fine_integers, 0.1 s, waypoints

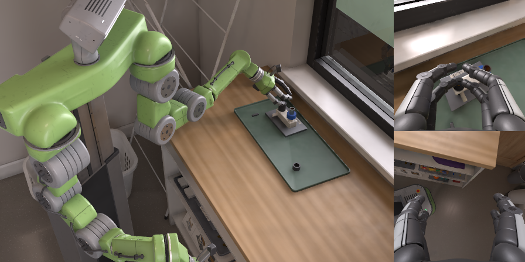R 490 -134 138, 26 34 -90, 93 -34 14, 126, tips 18 -74 147, 18 74 147, -18 74 147, -18 -74 147. L 270 749 108, 62 38 -69, 52 -85 0, 10, tips 18 13 147, 18 -13 146, -18 -13 146, -18 13 146. Base. Camera 918 -756 1391, -44 60 -67, 83 56 -4
48956,-13425,13808,-23867,-17214,-6346,12610,1842,-7383,14668,1842,7364,14673,-1842,7365,14673,-1842,-7365,14673,26992,74948,10810,-26003,-7259,-11209,953,1832,1283,14664,1842,-1271,14641,-1842,-1288,14647,-1842,1284,14637,0,0,0

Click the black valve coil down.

48965,-13400,13806,-23868,-17210,-6364,12610,1842,-7381,14669,1842,7362,14674,-1842,7362,14675,-1842,-7362,14675,26992,74936,9739,-26014,-7267,-11198,1007,1833,1311,14675,1842,-1328,14659,-1842,-1393,14658,-1842,1347,14659,25,23,-12
